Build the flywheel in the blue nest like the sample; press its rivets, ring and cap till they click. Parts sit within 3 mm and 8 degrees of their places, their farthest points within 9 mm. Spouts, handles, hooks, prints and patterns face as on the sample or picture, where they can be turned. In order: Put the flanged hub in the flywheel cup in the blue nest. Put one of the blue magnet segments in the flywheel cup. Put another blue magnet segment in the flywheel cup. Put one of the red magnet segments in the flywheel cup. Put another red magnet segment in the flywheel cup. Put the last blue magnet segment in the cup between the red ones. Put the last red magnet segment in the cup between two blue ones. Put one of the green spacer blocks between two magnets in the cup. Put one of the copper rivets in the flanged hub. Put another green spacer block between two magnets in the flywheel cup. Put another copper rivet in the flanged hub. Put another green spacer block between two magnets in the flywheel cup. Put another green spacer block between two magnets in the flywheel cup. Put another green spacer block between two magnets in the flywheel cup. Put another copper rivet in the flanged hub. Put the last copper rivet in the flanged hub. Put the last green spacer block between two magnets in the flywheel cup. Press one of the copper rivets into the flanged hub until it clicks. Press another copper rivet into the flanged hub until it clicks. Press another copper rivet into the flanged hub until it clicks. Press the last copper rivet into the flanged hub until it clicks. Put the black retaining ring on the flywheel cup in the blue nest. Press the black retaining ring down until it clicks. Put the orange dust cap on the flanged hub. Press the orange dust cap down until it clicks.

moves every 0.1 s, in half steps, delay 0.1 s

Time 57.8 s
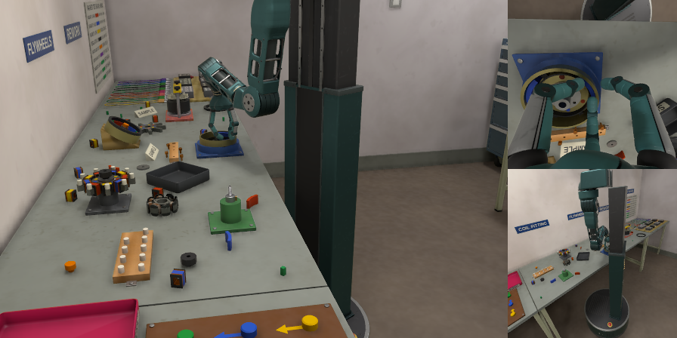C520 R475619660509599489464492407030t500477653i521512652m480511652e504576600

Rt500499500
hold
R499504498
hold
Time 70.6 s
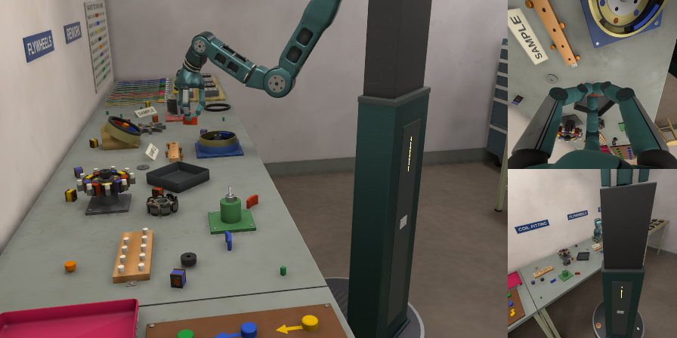C520 R447597645497599486576493436004t500493652i506504652m486508652e519567625

R499500498 B488501456
B490501461
B492501467
B494501474
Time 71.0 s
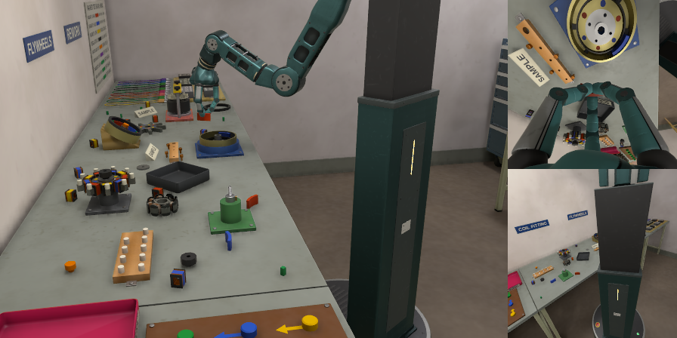C520 R457597657496599487568493427004t500493652i506504652m486508652e526567629

R498500501 B495501481
B497501488
R497500499
R499500498
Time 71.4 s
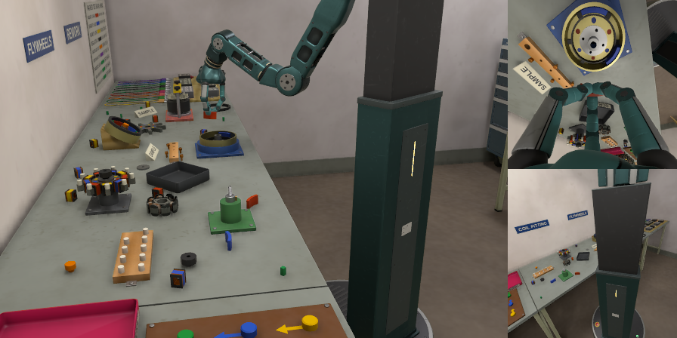C520 R461597661495599487564493424004t500493652i506504652m486508652e529567630

hold
hold
R501514502 B500500500
R503532501
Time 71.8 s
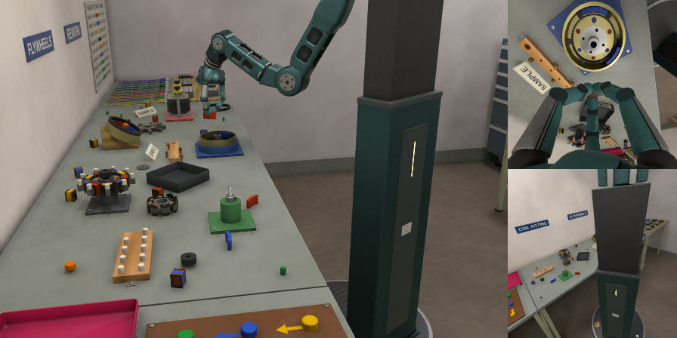C520 R461597661495599487564493424004t500493652i506504652m486508652e529567630

R503552503500502500500
R503562503
R503556503
R503540503
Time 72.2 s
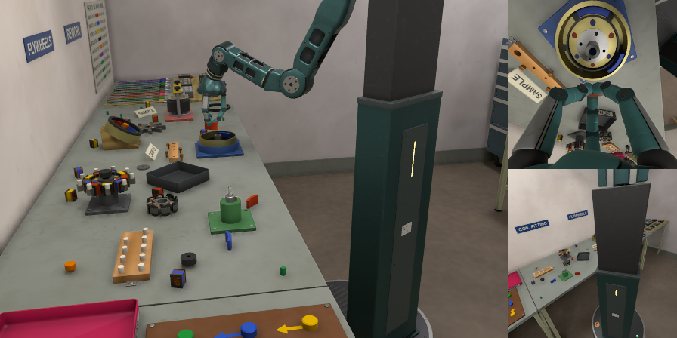C520 R461608662495599487564493423004t500493652i506504652m486508652e532568629

R503520501
hold
hold
hold
hold
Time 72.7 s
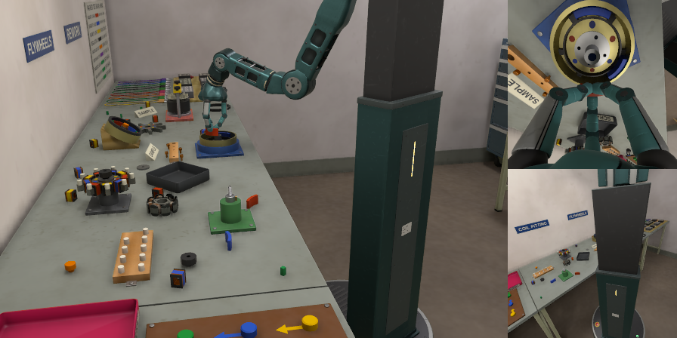C520 R461612662495599487564493423004t500493652i506504652m486508652e534569628

R498508501500502500500
R497518499
R497522499
R498522496
R498520496
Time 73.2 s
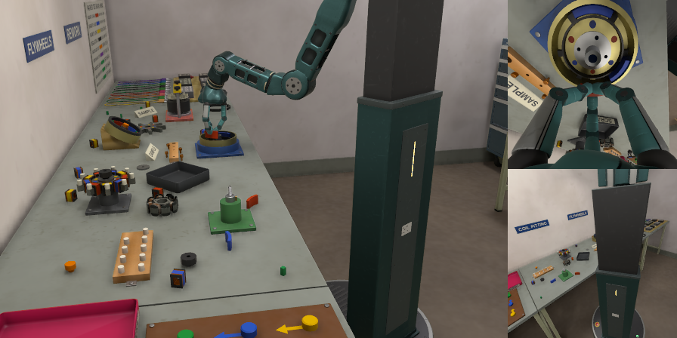C520 R461615662495599487563493423004t500493652i506504652m486508652e534569628

R500518496
R498514496
R498510496
hold
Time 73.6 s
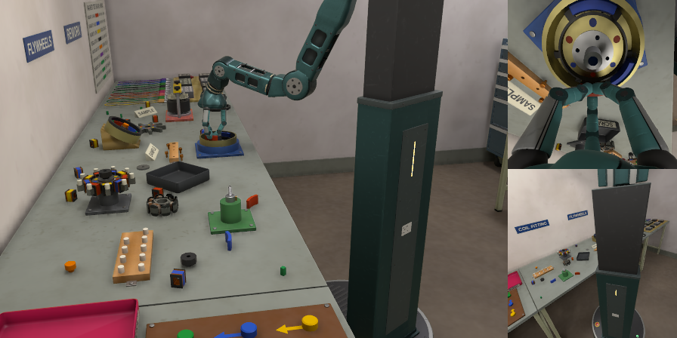C520 R461619661495599487563493423004t500493652i506504652m486508652e534570628

hold
hold
Rt500504498i495497497m505497498
Rt500501500i499500500m501500500
Rt500499500i501500500m499500500
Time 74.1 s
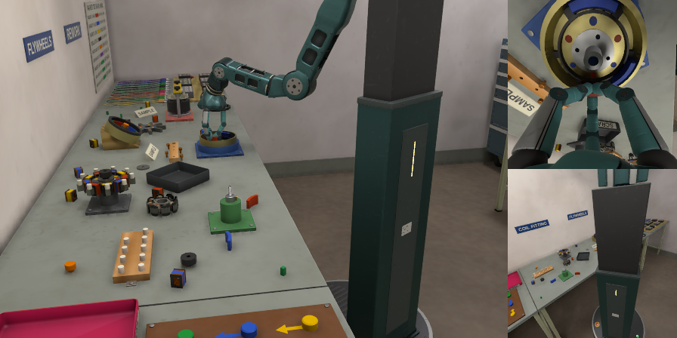C520 R461619661495599487563493423004t500493652i506504652m486508652e534570627

Rt500498500i501501500m499501500
Rt500498499i502501499m499501499
Rt500497499i502501499m498501499
Rt500489500i509505500m493504500
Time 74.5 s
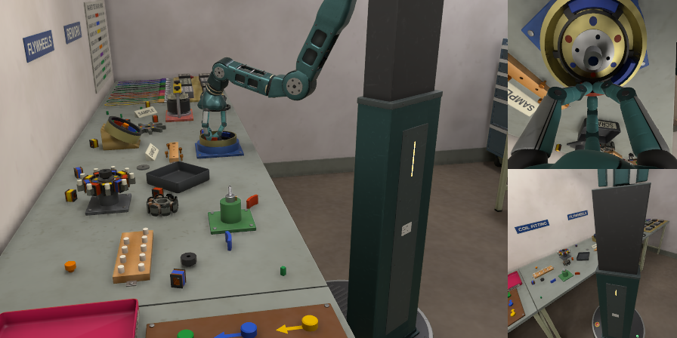C520 R461619661495599487563493423008t500491652i508505652m484509652e534570627

Rt500487501i511507501m491505501
Rm494503501
Rm498501500
Rt500498500m502499500
